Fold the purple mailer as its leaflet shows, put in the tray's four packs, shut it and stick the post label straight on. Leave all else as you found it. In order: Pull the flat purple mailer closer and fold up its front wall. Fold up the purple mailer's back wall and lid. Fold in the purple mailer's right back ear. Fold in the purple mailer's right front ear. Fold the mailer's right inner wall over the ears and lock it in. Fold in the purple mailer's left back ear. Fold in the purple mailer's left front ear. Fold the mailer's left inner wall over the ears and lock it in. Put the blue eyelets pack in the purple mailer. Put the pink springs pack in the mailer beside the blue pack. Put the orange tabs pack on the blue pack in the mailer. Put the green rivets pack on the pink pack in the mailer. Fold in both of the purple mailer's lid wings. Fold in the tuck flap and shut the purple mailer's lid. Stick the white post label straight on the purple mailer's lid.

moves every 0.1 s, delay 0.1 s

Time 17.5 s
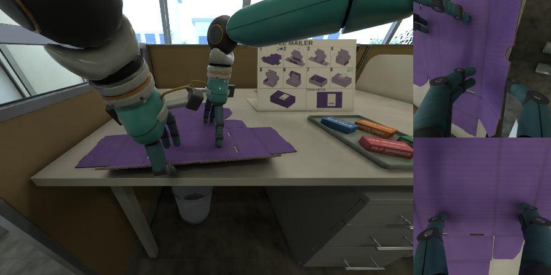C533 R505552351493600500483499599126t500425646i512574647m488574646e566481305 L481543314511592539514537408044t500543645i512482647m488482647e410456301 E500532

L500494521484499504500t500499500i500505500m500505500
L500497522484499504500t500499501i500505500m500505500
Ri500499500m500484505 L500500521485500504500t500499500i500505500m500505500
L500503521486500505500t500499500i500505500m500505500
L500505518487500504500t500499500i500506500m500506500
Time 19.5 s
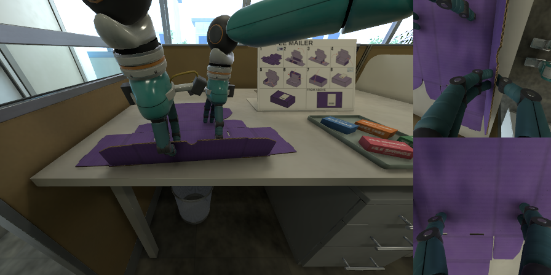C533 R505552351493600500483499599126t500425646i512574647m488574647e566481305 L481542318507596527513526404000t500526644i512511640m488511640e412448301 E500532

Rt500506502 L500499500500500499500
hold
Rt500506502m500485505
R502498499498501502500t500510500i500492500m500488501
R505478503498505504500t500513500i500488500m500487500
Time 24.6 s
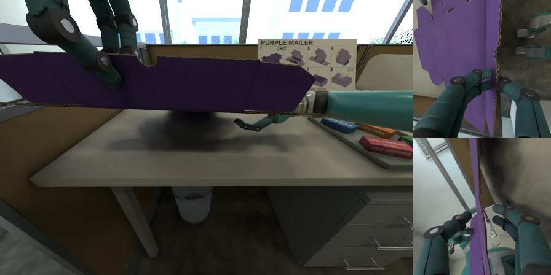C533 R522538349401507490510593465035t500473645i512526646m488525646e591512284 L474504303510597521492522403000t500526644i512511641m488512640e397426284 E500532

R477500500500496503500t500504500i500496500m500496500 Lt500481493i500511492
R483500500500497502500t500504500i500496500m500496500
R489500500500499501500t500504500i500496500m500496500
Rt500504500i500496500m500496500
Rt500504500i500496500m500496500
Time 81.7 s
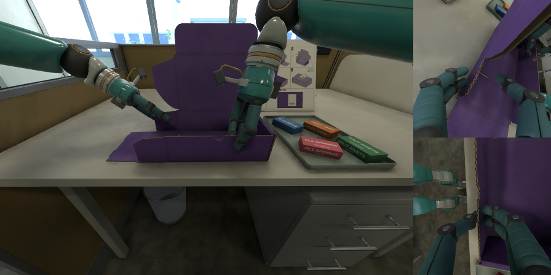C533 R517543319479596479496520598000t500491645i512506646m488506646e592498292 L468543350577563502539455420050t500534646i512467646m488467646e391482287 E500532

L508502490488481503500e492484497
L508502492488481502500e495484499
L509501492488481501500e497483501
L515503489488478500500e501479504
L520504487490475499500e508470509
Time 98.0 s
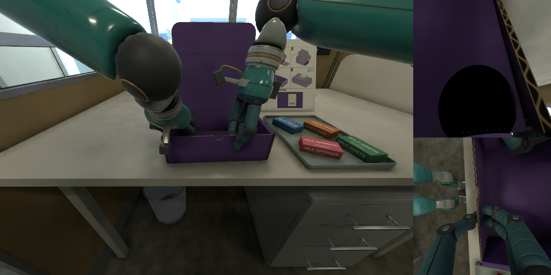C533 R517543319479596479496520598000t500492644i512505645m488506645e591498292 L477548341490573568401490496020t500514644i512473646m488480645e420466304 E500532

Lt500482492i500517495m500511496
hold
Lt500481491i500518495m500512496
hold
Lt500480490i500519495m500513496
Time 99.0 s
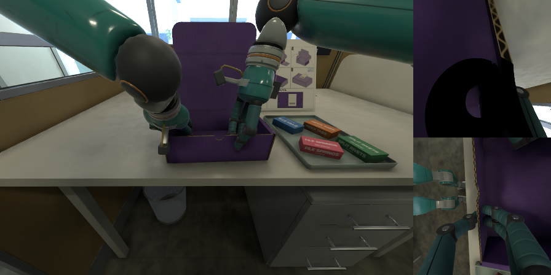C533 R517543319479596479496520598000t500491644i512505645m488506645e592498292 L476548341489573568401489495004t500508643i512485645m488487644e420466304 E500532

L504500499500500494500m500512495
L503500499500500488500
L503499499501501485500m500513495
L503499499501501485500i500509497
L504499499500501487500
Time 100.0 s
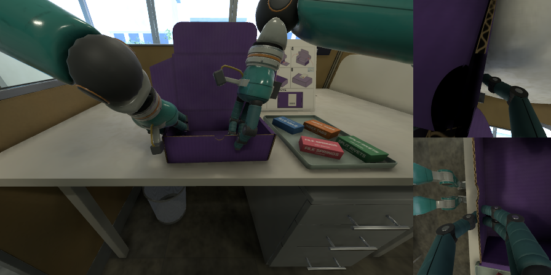C533 R517543319479596479496520598000t500491644i512505645m488506645e592498292 L476548341509572568401517495004t500507643i512487645m488485645e406468299 E500532

L505500500511500527500t500486493i500502499m500511495e550501519
L505502501512500521500t500489495i500502499
L503503502511501511500t500490496i500501500m500508497
L502506502508501505500t500491496i500501500m500506497
L502509502505500503500t500492497m500506498
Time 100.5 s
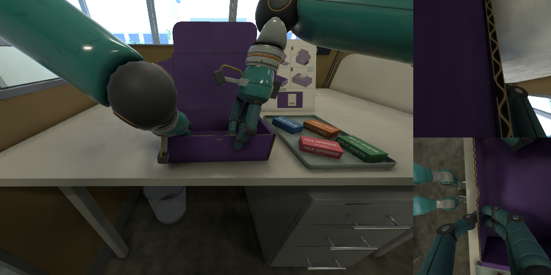C533 R517543319479596479496520598000t500491644i512505645m488506645e591498292 L476548341490561578401489496005t500507643i512484645m488486645e421470305 E500532

L502513502504500503500i500505499m500504499
L502514502t500493497m500503499
L501514501505500502500i500504499
hold
Lt500493497
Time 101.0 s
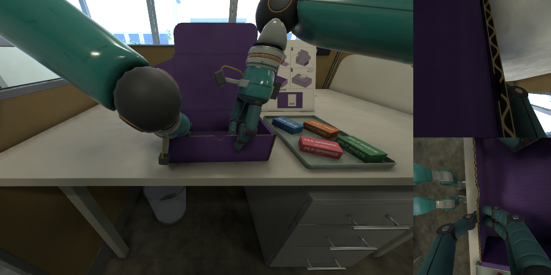C533 R517543319479596479496520598000t500491644i512505645m488506645e592498293 L477548342489561578401486497005t500508644i512484645m488487645e422471305 E500532

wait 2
L500516501m500502499
L500518501
hold
R500501502499500500500 L500501502500500500500
Lm500502500
Lt500492497i500504499m500503500
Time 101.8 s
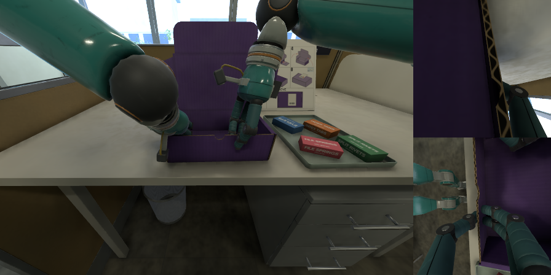C533 R517542319479595479496521598000t500491644i512505645m488506645e591498292 L476548341491566575401488498006t500508644i512484646m488486644e420469304 E500532

L501501500i500505498m500504499
Lt500492497
R500502501500500500500 Lm500505499
hold
L500499500
R500501501 L500497500
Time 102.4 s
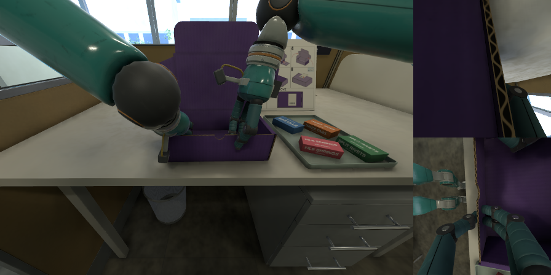C533 R517543319479596479496521598000t500491644i512505646m488506645e592498292 L477548342490563577401487497005t500508644i512484645m488486645e421470305 E500532

L500497501
R500501500
hold
hold
hold
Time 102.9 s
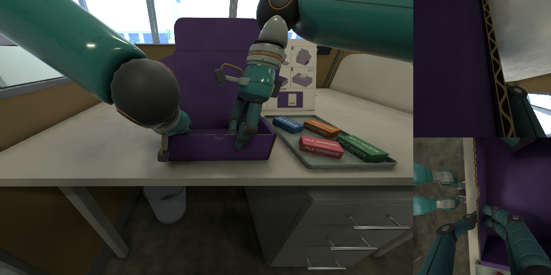C533 R517542319479596479496520598000t500491645i512505645m488506645e592498292 L476547342489562578401487497006t500508644i512484645m488486645e421470304 E500532

hold
L501501499
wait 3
Li500506499m500506498 B505496500
B514488500
B522481500
L503502502 B525480500
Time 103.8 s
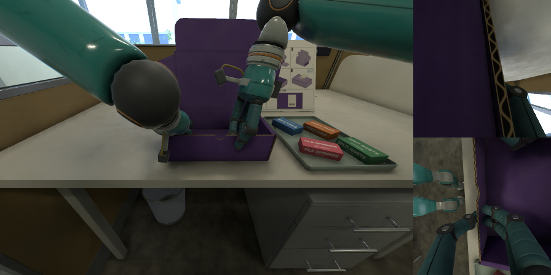C533 R517542319479596480497520598000t500491645i512505646m488506645e592498293 L477547342490562578401487497005t500508645i512484646m488487645e422470305 E500532

B520484500
B510492500
L498499497
hold
hold
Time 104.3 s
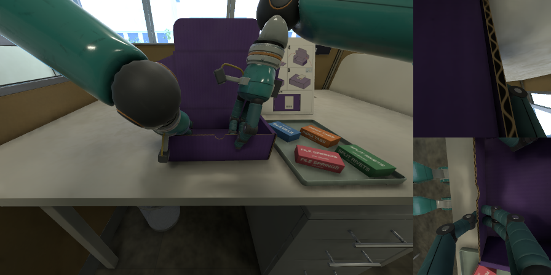C533 R517543319479596479496521598000t500491645i512505645m488506645e592498292 L477548341489562578401487497006t500508645i512484646m488487645e421470304 E500532

hold
hold
hold
R492500505 L493500506
R484500512500501500500 L485500513500501500500
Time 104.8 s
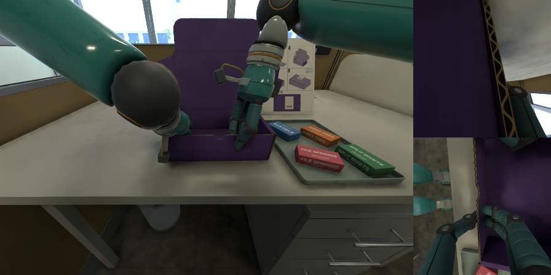C533 R517543319479596479496520598000t500491645i512505645m488506645e592498292 L477548341489562578401487497005t500508645i512484646m488487645e422470305 E500532

R478500517500502500500 L479500519500502500500
R476500518 L477500521
R474500519500502500500 L476500522500502500500t500490496
R475501519 L476500521
R478502517500501500500 L479501519501501500500e486493495
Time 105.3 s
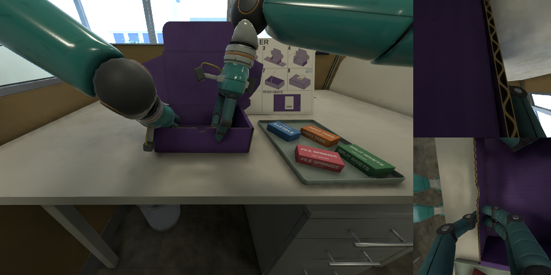C533 R506542328478596480499520598000t500491645i512505646m488506645e579496298 L466547351491562578401487500005t500508645i512484646m488487645e411466302 E500532

R482503514500501500500 L483503515501501500500
R490503508 L490502509
hold
hold
hold
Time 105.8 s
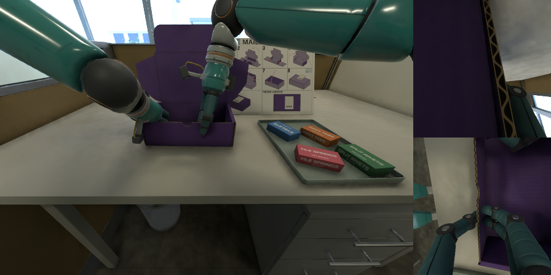C533 R498542334478596480501520598000t500491645i512505645m488506645e570495301 L459548358493562578401487501005t500508645i512484646m488487646e407464300 E500532

Rt500513494i500491496m500491496 L499498499502499498500t500495498i500503499m500504499
R500499500t500500501i500499500m500499500 L498493498503499497500t500501500i500501500m500501500
R504481501501498500500t500499500i500502500m500501500 L498488498502499496500t500502500i500498500m500499500
R511462501502494501500t500498499i500503500m500503500 L499482499499499496500t500503500i500497500m500497500
R527461503506484502500t500497499i500504500m500503500 L499471497493499497500t500503500i500496500m500496500
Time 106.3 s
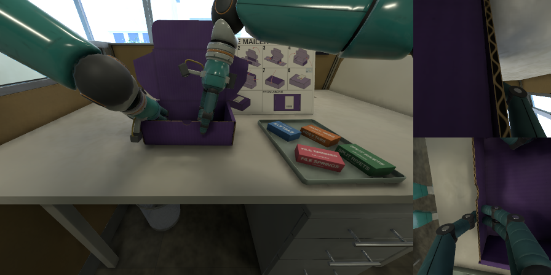C533 R498539334478596481499520598001t500489646i512506646m488507646e570493301 L458545357494561579400491500008t500509645i512483646m488486646e404463299 E500532

R540472505510475502500t500492500i500510500m500509500 L497462494486501498500t500512500i500492500m500491500e488456489
R546480506511470502500t500484500i500519500m500517500 L489459491481507498500t500517500i500488500m500487500
R545486507511470502500t500477501i500523501m500523501 L480464489480514497500i500491500m500491500
R535493506509474501500t500480500i500522500m500523500 L477475490483517496500i500497500
R526496505508478500500t500487500i500515500m500516500 L478482492487517496500i500501500e479473471
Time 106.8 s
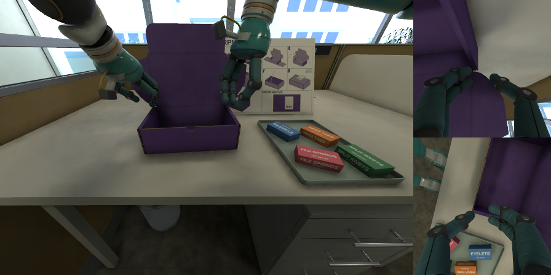C533 R519525337482598488456502590031t500474645i512523646m488522646e586485299 L453527353504579561401496511035t500525645i512472647m488474646e393442289 E500532

R522498505507480500500 L478486494489517496500
R520499506507480500500 L479487495491518496500
R519501506507479500500 L479489495493519498500e481505481
R518501506507478499500e514495495 L480489495495521499500e479514482
R521503506508475498500e515494494 L478490495496525500500e480520484
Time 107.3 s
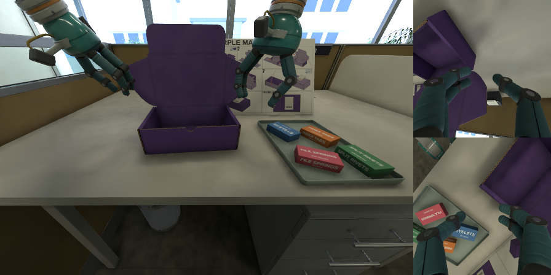C533 R531523340485599496424491565059t500461645i512538646m488538646e595483296 L442519349526588540410507543038t500528645i512473647m488473646e382435275 E500532

R524502508509471498500e516494492 L476489496498530501500e485517488
R526504508509469497500e516496490 L475492495500532502500e490512492
R526503508509468497500e516495490 L476491496502532501500e494508495
R526504508509468496500 L484494497501522500500
R526505508509468495500
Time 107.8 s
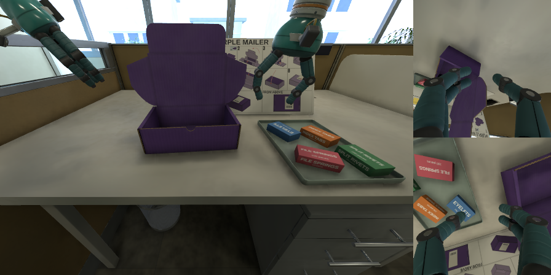C533 R544525344489599505402488514060t500461645i512538646m488538646e604480291 L429513346540589520444507583038t500528645i512473647m488473646e375443269 E500532

R526503509509468495500
R526504508508469494500
R517502505505480495500
R506501502502492498500
hold
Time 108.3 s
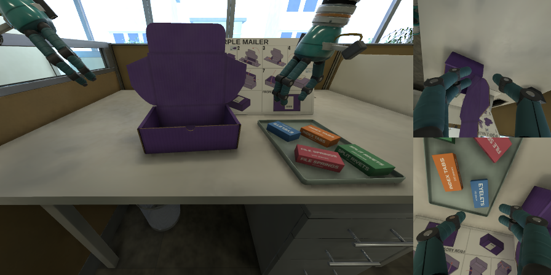C533 R557526349494599514408500461060t500461645i512538646m488538646e611478286 L428512346542589517451507587038t500528645i512473646m488473646e375443269 E500532

R500500500
hold
hold
R501518500
R501537501
R502545500
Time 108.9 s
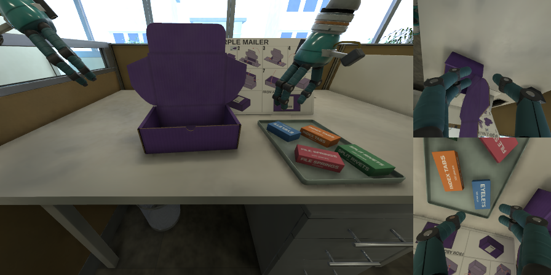C533 R558532349494599514408500460060t500461645i512538646m488538646e612479286 L428513346542589517451507587038t500528645i512473647m488473646e375443269 E500532

R502540500
R501533500
R500525500
R500513500
R500504500
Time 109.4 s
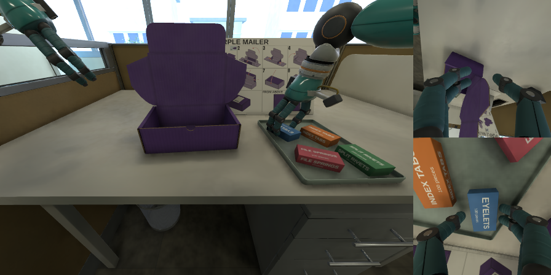C533 R559550349494599514409500460060t500461645i512538646m488538646e610488284 L428513346542589517451507587038t500528645i512473647m488473646e375443269 E500532

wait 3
Rt500504500i500496500m500496500
Rt500505500i500495500m500495500
Rt500505500
Rt500505500i500495500m500495500
Rt500505500i500495500m500495500
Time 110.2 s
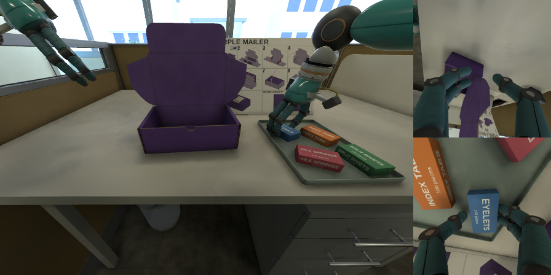C533 R559550349494599514409500460052t500465645i512534646m488534646e610489284 L428513346542589517451507587038t500528645i512473647m488473646e375443269 E500532

Rt500505500i500495500
Rt500505500i500495500m500495500
Rt500501500i500499500
Rt500504499i500498500m500498500
Rt500508498i500494499m500495499
Rt500512497i500492498m500493498
R500496500i500492498
R500490500t500512497i500491498m500491498
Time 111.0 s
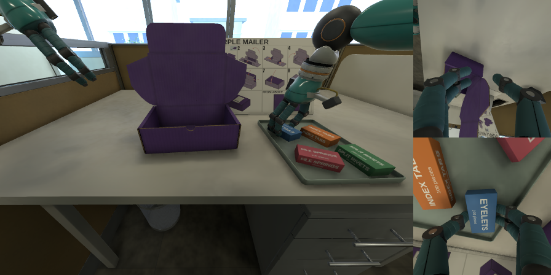C533 R559550349494599514409500460042t500471645i512529647m488529646e610489284 L428513346542589517451507587038t500528645i512473647m488473646e375443269 E500532

R500477500
R500469500t500511497
R500478501
R500493500
hold
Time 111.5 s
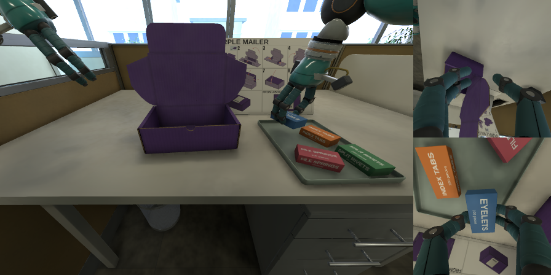C533 R559540349494599514409500460041t500471645i512529646m488529646e611484284 L428512346542589517451507587038t500528645i512473647m488473646e375443269 E500532

hold
R479486500500501500500e490493511
R457473500500504500500
R445472499500510500500
R444479498499515500500
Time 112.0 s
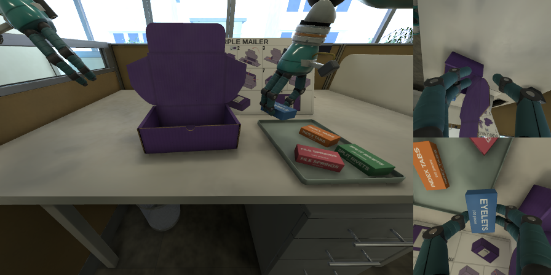C533 R547532349494599515407500464041t500471645i512529646m488529646e607482289 L428512346542589517451507587038t500528645i512473647m488473646e375443269 E500532

R443484498500516500500
R441489498500514500500
R441495499500510500500
R440499499500505500500
R441502499500503500500
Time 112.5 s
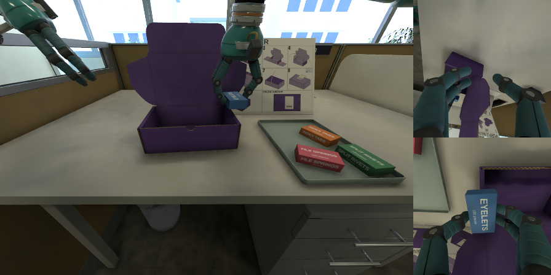C533 R515526348498599515401500487041t500471645i512529646m488529646e582482302 L428512346542589517451507587038t500528645i512473647m488473646e375443269 E500532

R441503499500502500500
R442505500
R445511500501501500500
R460527500501502501500
R477542499
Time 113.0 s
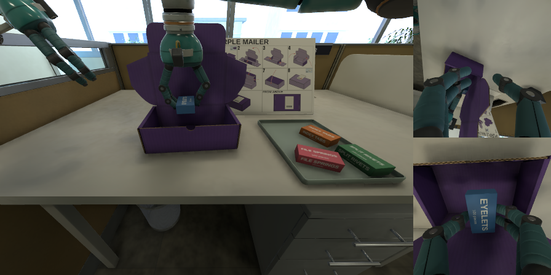C533 R483531348499599516400500491041t500471645i512529646m488529646e552481305 L428512346542589517451507587038t500528645i512473647m488473646e375443269 E500532

R491543500e490517494
R498533500
R501523500
R500517499
R500508500
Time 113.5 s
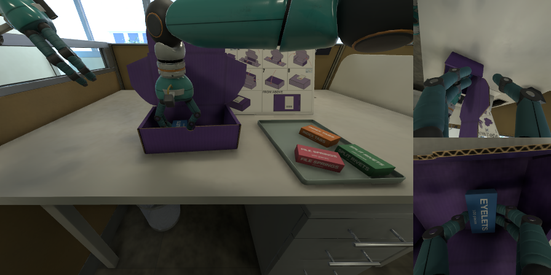C533 R480549348498599516400500492041t500471645i512529646m488529646e546489302 L428513346542589517451507587038t500528645i512473647m488473646e375443269 E500532

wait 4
R500500500t500508498i500493499m500494499
Rt500503500i500498500m500498500
Rt500499500i500501500m500501500
Rt500498500i500502500m500502500
Rt500497500i500503500m500503500
Rt500496500i500504500m500504500
Rt500492500i500507500m500507500
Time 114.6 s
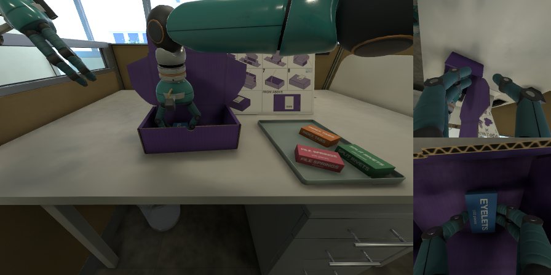C533 R480551348498599516400500492046t500469646i512531647m488531646e545490302 L428513346542589517451507587038t500528645i512473647m488473646e375443269 E500532

hold
Ri500504500m500504500
hold
hold
R500499500
R500493500
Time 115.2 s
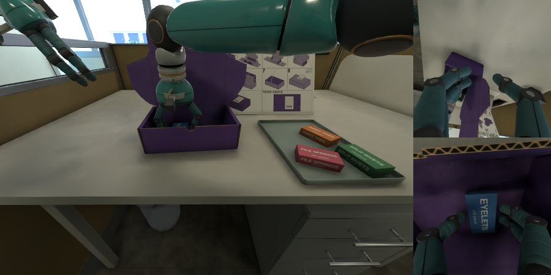C533 R480551348498599516400500492060t500461646i512538647m488538646e545490302 L428513346542589517451507587038t500528645i512473647m488473646e375443269 E500532

R501472500
R504452500
R517450501499503500500
R532459501499507500500
R547475501499509500500
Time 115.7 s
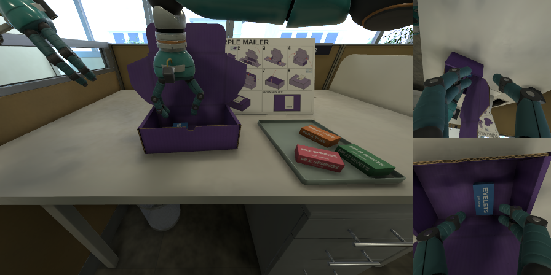C533 R483534348498599516400499493060t500461646i512538647m488538646e550483304 L428513346542589517451507587038t500528645i512473647m488473646e375443269 E500532

R556489500498511500500
R559497500498512501500e551501495
R558497500498512501500
R557499497497518501500
R553502492497525500500
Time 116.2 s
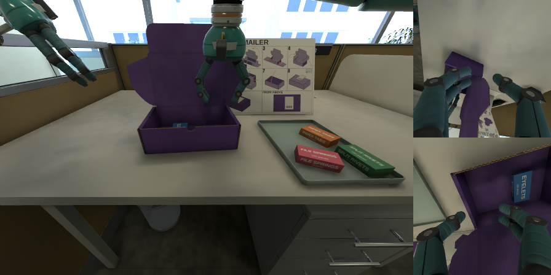C533 R512526348500599514401498514060t500461646i512538647m488538646e576482303 L428513346542589517451507587038t500528645i512473647m488473646e375443269 E500532

R541503488497531500500e532500489
R529504485497534500500e525495492
R521506483497535500500e519493493
R518506483497536500500e517494493
R517506483498536499500e514499493
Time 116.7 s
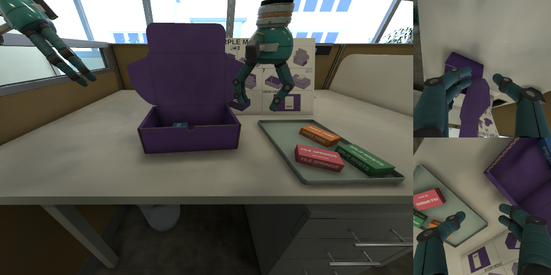C533 R533528341505600507425499566060t500461646i512538647m488538646e593482297 L428513346542589517451507587038t500528645i512473647m488473646e375443269 E500532

R517507482498536498500e514498493
R517505483499536498500e515494493
R517506483499536498500e514497492
R518507483499536497500e514496492
R519507482500536496500e516492492
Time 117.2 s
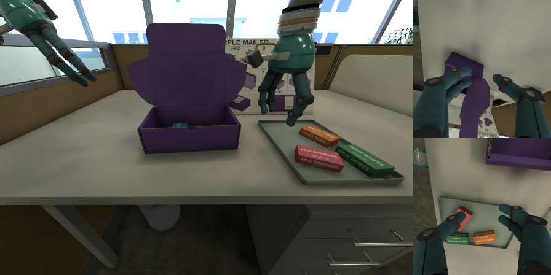C533 R543532331510600500484502599060t500461646i512538647m488538646e601480293 L428513346542589517451507587038t500528645i512473647m488473646e375443269 E500532

R525509481501535496500e520496487
R531511479500532496500
R535513482500520498500
R533515486500508499500
R520509492
